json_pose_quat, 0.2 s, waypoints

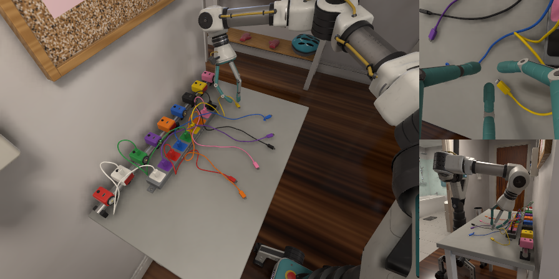R 534 -438 68, -43 26 -87, 74 -45 -50, 25, tips 0 -19 199, 16 10 200, -17 9 199. Base. Camera 277 201 681, 32 -53 -79, -88 -47 -4
{"arm": {"position": [0.534, -0.438, 0.068], "rotation": [0.226, -0.841, -0.474, 0.127], "gripper": 0.025, "thumb": [0.000, -0.019, 0.199], "index": [0.016, 0.010, 0.200], "middle": [-0.017, 0.009, 0.199]}, "base": [0.000, 0.000, 0.000]}

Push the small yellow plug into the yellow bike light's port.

{"arm": {"position": [0.534, -0.440, 0.067], "rotation": [0.229, -0.842, -0.473, 0.127], "thumb": [0.000, -0.019, 0.200], "index": [0.016, 0.009, 0.199], "middle": [-0.016, 0.009, 0.199]}}
